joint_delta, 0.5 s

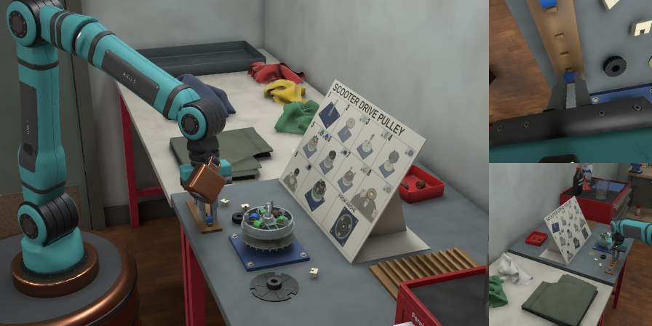R joints 25 2 109 -6 62 40, 618 -287 32, 6 -13 -99, 89 46 -1, 14. Base. Camera 942 -1606 786, -16 89 -42, 98 17 -1

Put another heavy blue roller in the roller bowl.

R505497445512555486486 B500500500
